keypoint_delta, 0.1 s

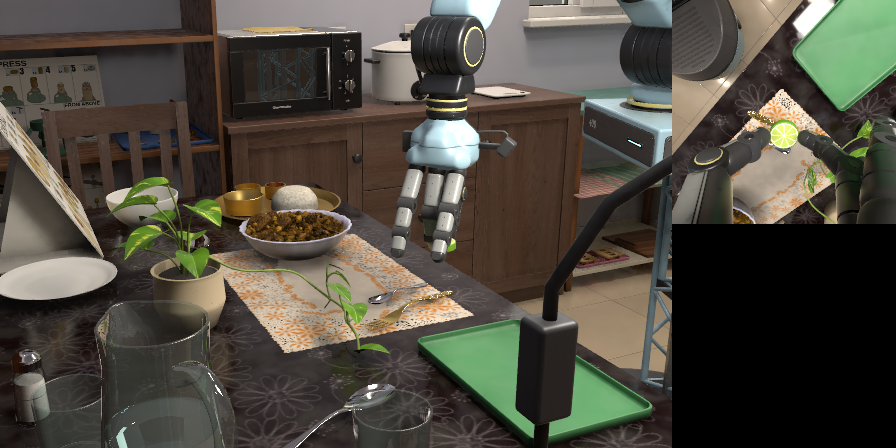R 156 370 1135, -1 100 -2, -42 -2 -91, 35, tips 0 -30 176, 30 116 164, 0 29 178, -30 111 167. Base. Camera 500, 0 30 95, 100 1 0

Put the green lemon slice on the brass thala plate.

R472500562496499485504499514t500503499i500500500m500495499r500500500 B500500500
